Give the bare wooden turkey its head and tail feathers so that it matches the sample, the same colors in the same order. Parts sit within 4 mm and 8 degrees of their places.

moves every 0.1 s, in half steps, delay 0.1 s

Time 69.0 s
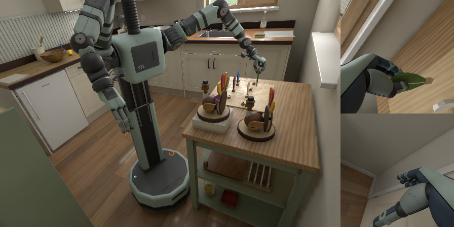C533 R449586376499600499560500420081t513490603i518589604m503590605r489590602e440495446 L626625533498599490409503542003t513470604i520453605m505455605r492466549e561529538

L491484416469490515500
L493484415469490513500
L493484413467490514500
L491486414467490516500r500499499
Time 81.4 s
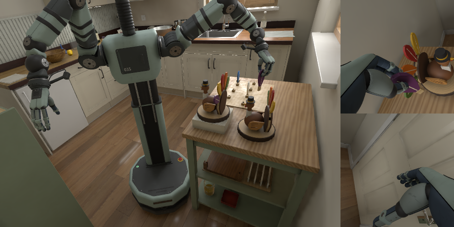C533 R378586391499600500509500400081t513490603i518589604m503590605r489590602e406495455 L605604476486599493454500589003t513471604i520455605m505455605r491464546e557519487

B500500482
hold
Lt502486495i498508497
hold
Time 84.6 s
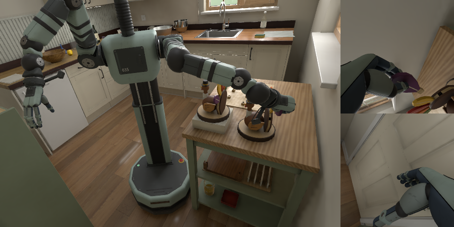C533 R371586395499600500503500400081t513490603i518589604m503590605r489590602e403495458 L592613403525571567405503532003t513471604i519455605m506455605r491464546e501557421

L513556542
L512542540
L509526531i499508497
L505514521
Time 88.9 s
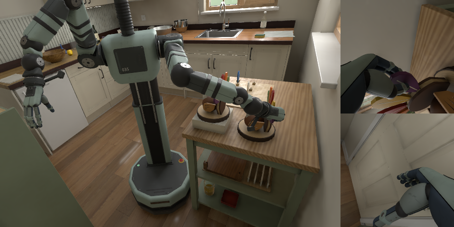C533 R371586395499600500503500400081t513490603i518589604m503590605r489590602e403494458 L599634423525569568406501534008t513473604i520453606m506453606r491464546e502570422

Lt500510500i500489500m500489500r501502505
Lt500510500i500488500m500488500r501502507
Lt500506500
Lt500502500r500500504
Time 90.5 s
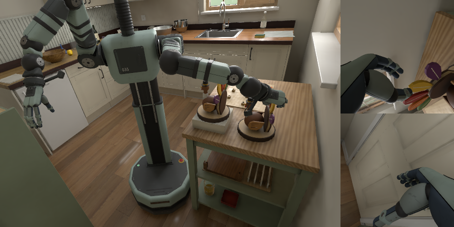C533 R371586395499600500503500400081t513490603i518589604m503590605r489590602e403495458 L590609418525569568406501534032t513483605i520439606m505439605r492466555e493555421

L474472516
L488486508
L497496503
hold
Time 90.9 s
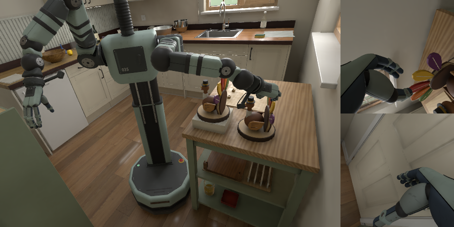C533 R370586395499600500503500400081t513490603i518589604m503590605r489590602e403495458 L586604420525569568406500534032t513483605i520439606m505439605r492466555e486552422

hold
hold
hold
hold
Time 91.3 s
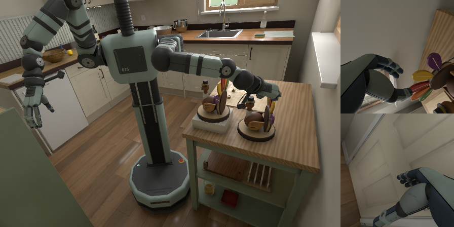C533 R371586395499600500503500400081t513490603i518589604m503590605r489590602e403495458 L586604420525569568406500534032t513483605i520439606m505439605r492466555e486552422

hold
hold
hold
hold
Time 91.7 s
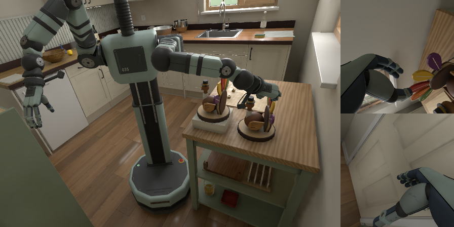C533 R371586395499600500503500400081t513490603i518589604m503590605r489590602e403495458 L586604420525569568406500534032t513483605i520439606m505439605r492466555e486552422

done
